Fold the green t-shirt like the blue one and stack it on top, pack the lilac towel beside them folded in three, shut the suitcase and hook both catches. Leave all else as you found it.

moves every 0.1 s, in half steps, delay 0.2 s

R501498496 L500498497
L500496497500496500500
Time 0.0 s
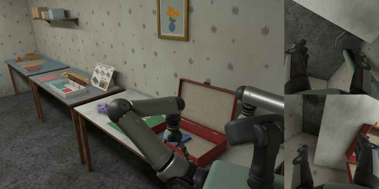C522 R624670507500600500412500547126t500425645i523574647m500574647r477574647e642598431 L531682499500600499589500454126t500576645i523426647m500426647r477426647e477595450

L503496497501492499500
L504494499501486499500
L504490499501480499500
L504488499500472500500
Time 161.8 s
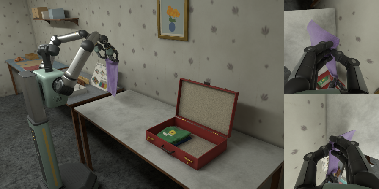C522 R435617779534584542445554437002t500493643i523503645m500512647r477503645e396568675 L403617816546584529575446539000t500507643i523495645m500490648r477498644e296569793

R556496548506500494500 L556496548506500494500
R556496548506500494500 L558498550507500493500
R559500551507500493500 L559502551507500493500
R566508555505500491500e509552578 L565508557507500493500
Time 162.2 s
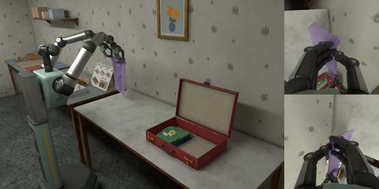C522 R448616791538581545447559439002t500493643i523503645m500512647r477503645e396572687 L416616828549581532573442536000t500507643i523495645m500490647r477498644e308574791

R570512559505500491500 L568512559507500493500
R566520555507500493500 L565518557507498493500
R553522546507500493500e500568578 L553522546504498493500
R527522523e505550547 L527524523503500494500
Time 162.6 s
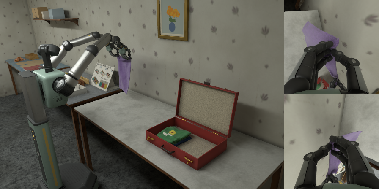C522 R463619804541577548450563441002t500493643i523503645m500512647r477503645e396583704 L430619841552578535570437534000t500507643i523495645m500490647r477498644e324583788

R501526501501502499500e511520508 L500524503
R477528478499502501500 L474528481499500501500
R458536463496500504500 L457534464496500504500
R447544449496500507500 L445542453494500506500
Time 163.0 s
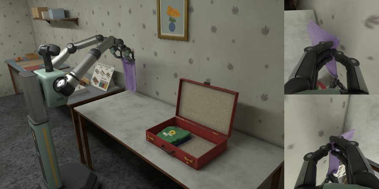C522 R466626807542577548450564442002t500493643i523503645m500512647r477503645e399587705 L433625843553577535569436534000t500507643i523495645m500490647r477498644e324586791

R439548445496500507500 L440548447496500507500
R437550445493500507500 L438548446496500507500
R438550446493500507500 L438550446493500507500
R442550450493500507500 L442550450493500507500
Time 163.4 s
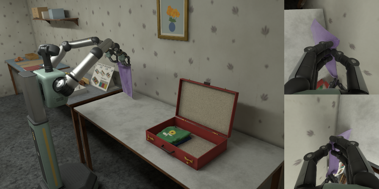C522 R454636795539580546447560440002t500493643i523503645m500512647r477503645e407584689 L421636832550580533572440536000t500507643i523495645m500490647r477498644e310583800

R448550456493500507500 L450548454493500507500
R453550460495500509500e515504473 L453550460493500507500
R454552458495500509500 L454552461493500507500
R454550461494498506500 L455552460493500507500
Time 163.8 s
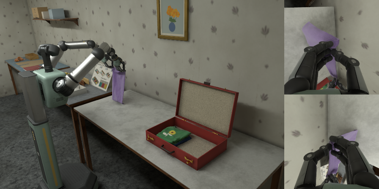C522 R443646787535583543445555438002t500493643i523503645m500512647r477503645e411584682 L411645823546583530574445538000t500507643i523495645m500490647r477498644e304583804

R454552461494498506500 L455552460496500507500
R455554460493500507500 L455552460496500507500
R455554460493500507500 L457552461493500507500t500495498m500507497
R457552461494500506500m500490497 L458554463493500507500i500501500
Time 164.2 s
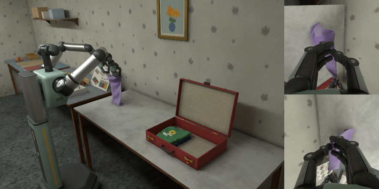C522 R433659777531587539442549435002t500493643i523503645m500513647r477503645e416586675 L400659814542587526577451541000t500505642i523497644m500492647r477498644e298586810

R455552463494500506500 L455556463493500507500r500501500
R455554463493500507500e511514494 L455554463494500506500
R455554463495500509500e510514496 L457552461494500506500
R455552463496500507500 L457554461493500507500t500495498
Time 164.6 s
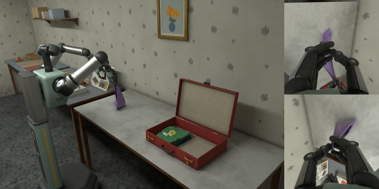C522 R425669770527589535440545433002t500493643i523503645m500512648r477503645e418589673 L392670807538590522579456543000t500505642i523498644m500492647r477498644e296589812

R457554461493500507500 L457554461493500507500t500501500i500498501m500504498r500497501e503514508
R457554461493500507500 L458552463495502509500t500502501i500497502m500504499r500497502
R457554461493500507500 L455554463495502509500t500503501m500503499
R457552464493500507500 L457554461493500507500t500501501i500498501
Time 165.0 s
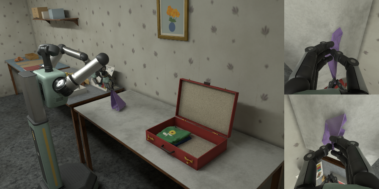C522 R414683760522593531438538431002t500493643i523503645m500512648r477503645e421593672 L381683798533593518582463544000t500506643i523496645m500492647r477497645e296592815

R455554463493500507500 L457554461493500507500m500503499
R455552463495500509500t500507497 L458554463493500507500
R464544468495500509500e507518507 L464544468494500506500t500496498i500502499m500505498r500502499
R481524482i500499500 L481522482t500499500i500500499m500503499r500500499
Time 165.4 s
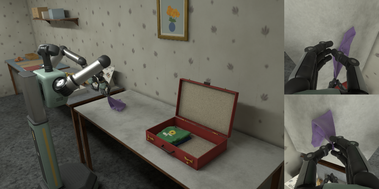C522 R405695752517595526436531430002t500493643i523503645m500512648r477503645e424598673 L372695790528595513583470546000t500507644i523495646m500492647r477495646e297598818

L494504494499500501500i500500499
Li500499500r500499500
Rt500507497 L499498499
R499498499 Li500500501
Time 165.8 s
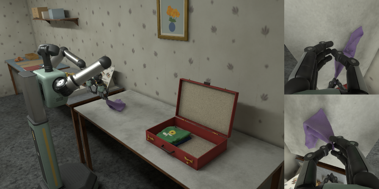C522 R402698750515596525435528429002t500493643i523503645m500513648r477503645e424599673 L370698787526596511584472546000t500507644i523495645m500492647r477496645e297599819

Rr500499500
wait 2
Rm500489496
hold
R500494500 L500498500497500500500t500503500i500496500m500500499r500496501
R501486504 L503494503494498500500t500516502i500484502m500487501r500483503
R506476508501500499500 L504492507490496499500t500526501i500474501m500479500r500476501
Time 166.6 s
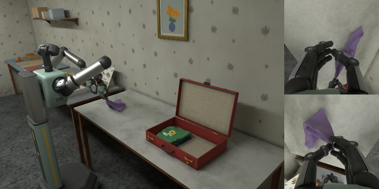C522 R403698750515596525435528429002t500493643i523503645m500513648r477502645e424599673 L370698787526596511584472547000t500508644i523494646m500492647r477495646e297599819

R510468513 L506490508484496499500t500529501i500472500m500475500r500473500
R512458517501500499500 L509488511479494499500m500480499r500480499
R513450521503500497500 L513484515474492498500t500512499m500487499
R516444521 L513486515472492498500
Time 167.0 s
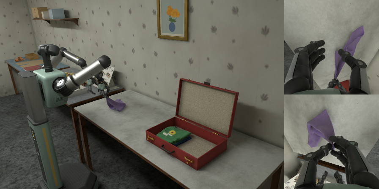C522 R405692753515595526436529429002t500493643i523503645m500513648r477502645e423596672 L372696789526596501582477552048t500534646i523467647m500469647r477468647e292602822

R516442518503500497500 L514486514472494498500
R514442517e483472498 L514486514472494498500m500499500
R514442517503500497500 L514488514472492498500
R513442515t500508497 L514488514472492498500
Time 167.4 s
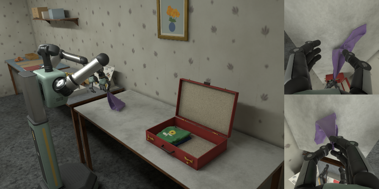C522 R409680758517595527436532430002t500493643i523503645m500513648r477502645e420591671 L376694792528594482579488561059t500539645i523463647m500462647r477463647e286607826

R512442514501500496500 L513490512473492499500
R512442511 L514490511477494495500
R513440510503500497500i500499500 L514492511480498489500
R511438508504500496500 L516490510481500485500
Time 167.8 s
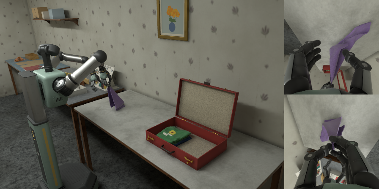C522 R412667761519594528437534430002t500494644i523503645m500513648r477502645e416586670 L379691795531588465575499566059t500539645i523463647m500462647r477463647e282612828

R510440507504500496500r500499500 L516492507483500486500
R510440507504500496500m500488496e480476495 L516492507484498485500
R510440507504500496500 L517494505484500485500
R510436507504500496500 L518494504483500483500
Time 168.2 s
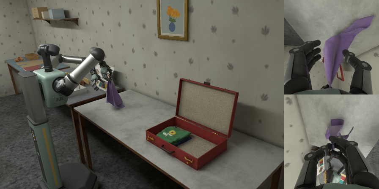C522 R414654764522593531438538431002t500494644i523502645m500513648r477502645e413581668 L383690797541579454575500566059t500539645i523463647m500462647r477463647e278618830

R509438505504500496500t500508496e477476498 L518494504484500485500
R507444504504500496500e467468496 L517496502484500488500
R504450501504500496500e470470496 L514494500486500489500e500518503
R501460501503500497500 L510496498490500490500e497510503
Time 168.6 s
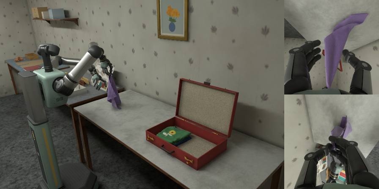C522 R416642766525591534439542432002t500494644i523502645m500513648r477502645e407575667 L387688798548568445575500566059t500539645i523463647m500462647r477463647e276624831

R501472499 L508498500493500493500e500510503
R501484499501500499500 L506500500496498496500
L503498497
hold
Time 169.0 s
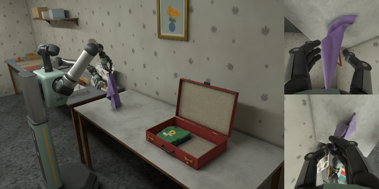C522 R417635766526590535440543433002t500493644i523502645m500513648r477502645e404572666 L389688798552562441575500566059t500539645i523463647m500462647r477463647e275627832

R499498496
hold
hold
hold
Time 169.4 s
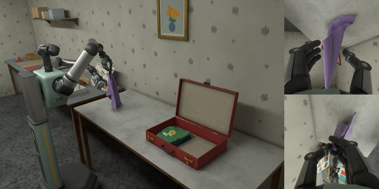C522 R417635766526590535440544433002t500493644i523502645m500513648r477502645e404572666 L390688798552562441574500567059t500539645i523463647m500462647r477463647e275627832

L500498497
hold
hold
hold
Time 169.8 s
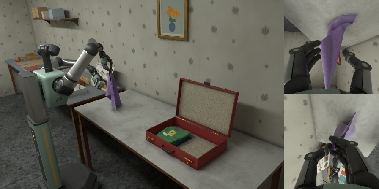C522 R417635766526590535440544433002t500493644i523502645m500513648r477502645e404572666 L390688798552562441574500567059t500539645i523463647m500462647r477463647e275627832

hold
hold
hold
hold
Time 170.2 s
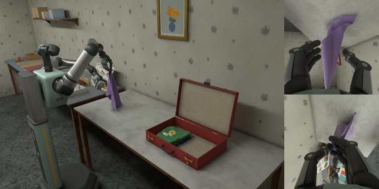C522 R417635766526590535440544433002t500493644i523502645m500513648r477502645e404572666 L390688798552562441574500567059t500539645i523463647m500462647r477463647e275627832

hold
hold
hold
R503498494500504500500 L499498496
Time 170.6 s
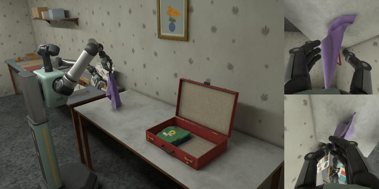C522 R417635766526590535440544433002t500493644i523502645m500513648r477502645e404572666 L390688798552562441574500567059t500539645i523463647m500462647r477463647e275627832

R508498491501510501500 L500498494501500501500
R515498487503514503500 L503496494504500504500
R521500484503518506500 L504494493507500504500
R526500478504524507500 L505492491507500504500
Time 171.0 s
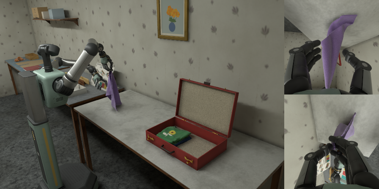C522 R418635765527590534437544436002t500493644i523502645m500513648r477502645e404572666 L390688797552562442575500567059t500539645i523463647m500462647r477463647e275627832

R531500474504530507500 L504492490506500506500
R532500472504530507500e500498489 L504494490507500507500
R532500470504530507500e494492486 L505492489509500508500
R532500467506530508500e497496486 L508490489507500507500
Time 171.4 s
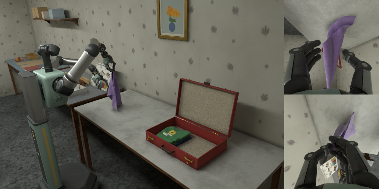C522 R426636761529591531422541453002t500494644i523502645m500513648r477502645e406573663 L391687796549568445575500567059t500539645i523463647m500462647r477463647e279623831

R532502467506530508500 L508492489509500505500
R533504465506530508500 L507492487509502505500
R532506464504530510500 L508490486507502507500
R533510460504530510500 L508490486509504508500
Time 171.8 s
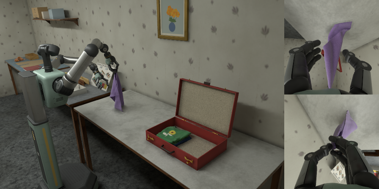C522 R433636754530591528411537474002t500494644i523502645m500513648r477502645e406573659 L393685794545573449575500566059t500539645i523463647m500462647r477463647e283619829

R533516457506528511500 L508488483510506507500
R534522455506526514500 L507486481510504507500
R536528454506528514500 L508486480510504507500
R537532453506528511500 L508486480510506507500
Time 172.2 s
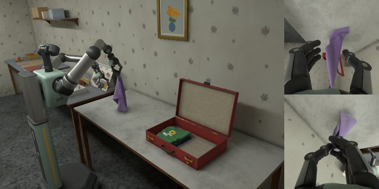C522 R441640745527593526405529495002t500494644i523502645m500513648r477502645e411578653 L394683791539579453577500564059t500539645i523463647m500462647r477463647e289614827

R536536454506528511500e521526470 L508488480509506508500
R536540454506528514500e519528471 L507486479509506508500
R537540455506528514500e521532473 L507488479510504507500
R537540455504528513500e521534473 L508492480510504507500
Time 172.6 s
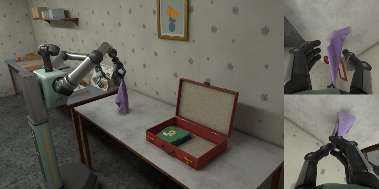C522 R449648736523594525403519516001t500494643i523502645m500513649r477502645e415584646 L396681787532584457580500561059t500539645i523463647m500462647r477463647e296609823

R533538457506526511500e518532476 L507494481510506507500
R532540458504522510500e515530478 L507496481510506507500
R529542458500518508500 L505496483510506507500
R527544460500516508500 L505498483509506505500
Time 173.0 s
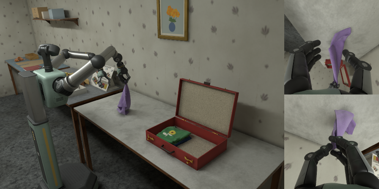C522 R457657726519595524407510535001t500494643i523502645m500513649r477502645e419591639 L398680784526589463582500558059t500539645i523463647m500462647r477463647e303604819

R526548458500516508500 L504500484509506505500
R525548457497516509500 L505498486509506505500
R523548459497516509500 L507496484509506505500
R522552460500516508500 L505498486509506505500
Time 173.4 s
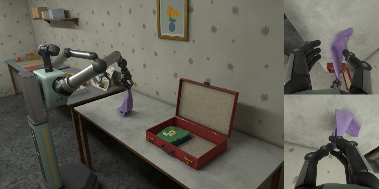C522 R464668717515597521411504546001t500494643i523502645m500513649r477502645e422597635 L400680781521592468584500554059t500539645i523463647m500462647r477463647e310601814

R522554457500514508500 L504498484510506504500
R522552457499514507500 L504498484510506504500
R520552459499516507500 L504498484509506505500
R518554459500516508500 L503498486509506505500
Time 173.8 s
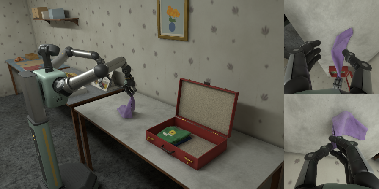C522 R470680708511598519417498556001t500495643i523502645m500513649r477502645e424605630 L402680777516595474587499550059t500539645i523463647m500462647r477463647e315597808

R519552460500516508500 L504500487509506505500
R520552459499512507500 L504500484509506505500
R520552459497510506500 L504498484509506503500
R519552460497508503500 L503500486509506503500
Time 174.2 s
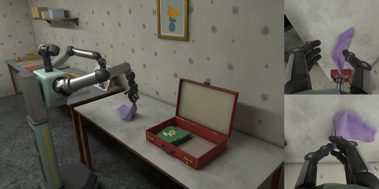C522 R475692700507598518424493565001t500495643i523502645m500513649r477502645e426611627 L403680775510597479589500546059t500539645i523463647m500462647r477463647e321595802

R518550461497506503500 L503502486507506504500
R518552459497506503500e510536498 L503502486506506503500
R518552459497508503500e510540498 L503504486507506501500
R515552459496508504500 L503504486509504503500
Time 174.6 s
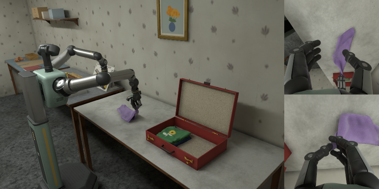C522 R479704691504599516428492569001t500495643i523502645m500513649r477501645e427618626 L405681772507598484591500542059t500539645i523463647m500462647r477463647e325593797

R515552459496506504500 L503504486509504503500
R513544466497506503500e507530504 L501504487506504503500
R509536473499506501500 L501504490506504503500
R505528480499504501500 L500502492504504501500
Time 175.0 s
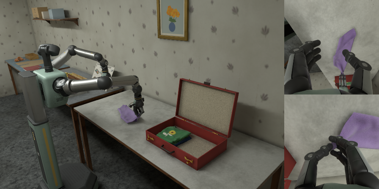C522 R483714683502599513431492572001t500495643i523502645m500513649r477501645e428622625 L406682769505599489592500539059t500539645i523463647m500462647r477463647e328593793

R503518486 L497500494
R501506493500502500500
L497498500500500500500
hold
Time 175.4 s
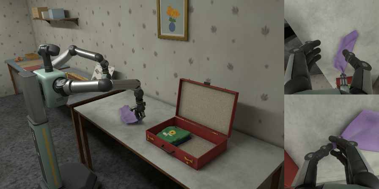C522 R485720679501599512433492574001t500495643i523502645m500513649r477501645e429626625 L406683768503600491593500537059t500539645i523463647m500462647r477463647e330592790

hold
hold
hold
R496496501 L494498503
R494496503 L493498504
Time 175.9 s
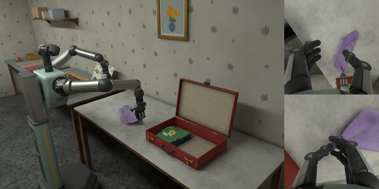C522 R485720679501599512434491574001t500495643i523502645m500513649r477501645e429627625 L406682768503600492593500537059t500539645i523463647m500462647r477463647e331592790

hold
hold
hold
hold
